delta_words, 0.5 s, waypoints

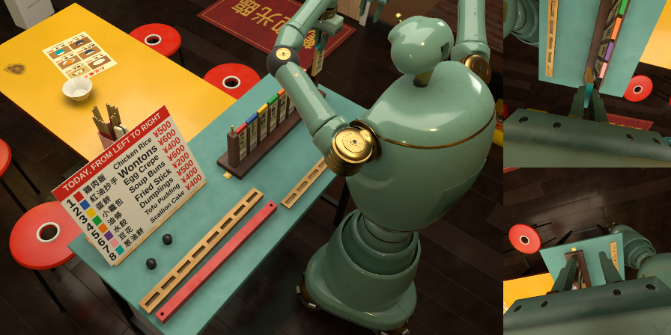R 406 974 1370, 0 100 0, 78 0 -62, 44. L 232 1004 1247, 0 100 -1, -77 0 63, 11. Base. Camera 2119, 0 80 60, 100 -1 0

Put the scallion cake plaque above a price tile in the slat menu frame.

R right 0 L left 13 down 2 away 57 tipaway 0 close 11 B500500500
